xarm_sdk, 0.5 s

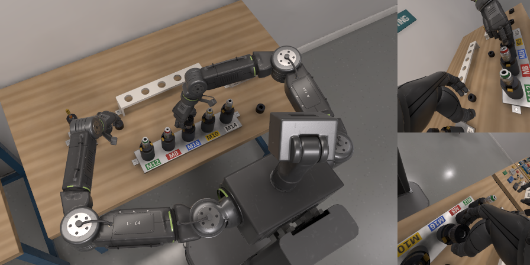R 463 49 152, 8 -30 -95, -24 92 -30, 42, tips 12 12 104, 20 67 105, 5 67 105, -8 34 55, -18 33 50. L 524 314 202, 0 0 -100, -70 71 0, 35, tips 12 -16 105, 20 -62 105, 6 -63 105, -8 -34 56, -18 -33 50. Base. Camera -79 367 1284, 38 -26 -89, -48 -87 5
right.set_servo_cartesian([462.6, 48.9, 151.5, -162.3, 0.0, -165.4])
right.set_gripper_position(447)
right.move_thumb(12.5, 11.9, 104.4)
right.move_index(20.2, 66.8, 105.5)
right.move_middle(5.5, 66.9, 105.5)
right.move_ring(-8.4, 33.8, 55.1)
right.move_little(-17.9, 32.8, 49.9)
left.set_servo_cartesian([524.2, 314.1, 201.9, 179.8, 0.0, -135.2])
left.set_gripper_position(365)
left.move_thumb(12.3, -15.5, 104.8)
left.move_index(19.9, -62.5, 105.0)
left.move_middle(5.8, -63.1, 105.3)
left.move_ring(-8.1, -33.7, 55.5)
left.move_little(-18.3, -32.9, 49.6)
base.move(0.0, 0.0, 0.0)

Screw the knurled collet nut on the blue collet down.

right.set_servo_cartesian([460.7, 48.3, 151.5, -162.9, -0.2, -100.3])
right.set_gripper_position(451)
right.move_thumb(12.3, 12.0, 104.4)
right.move_index(20.2, 67.0, 105.5)
right.move_middle(5.5, 67.0, 105.5)
right.move_ring(-8.4, 33.7, 55.6)
right.move_little(-17.7, 32.7, 50.1)
left.set_servo_cartesian([524.1, 314.4, 201.9, 179.8, 0.0, -135.2])
left.set_gripper_position(363)
left.move_thumb(12.4, -15.6, 104.9)
left.move_ring(-8.1, -33.8, 55.0)
left.move_little(-17.3, -33.3, 49.2)
base.move(0.1, 0.0, 0.0)
